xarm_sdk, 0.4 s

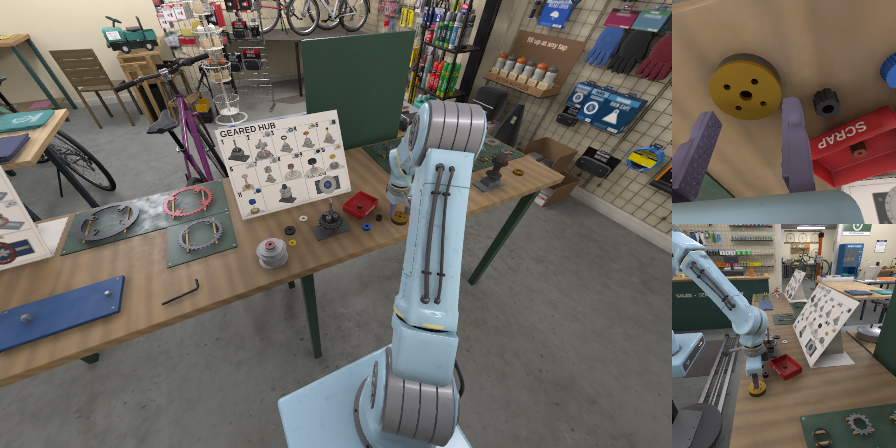R 527 -291 49, 0 1 -100, 0 100 1, 50. Camera 14 151 640, 65 -29 -71, -41 -91 0
arm.set_servo_cartesian([526.6, -290.5, 49.4, 179.4, 0.1, -180.0])
arm.set_gripper_position(588)

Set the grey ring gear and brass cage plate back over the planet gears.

arm.set_servo_cartesian([526.9, -290.4, 36.4, 179.4, 0.1, -179.8])
arm.set_gripper_position(778)
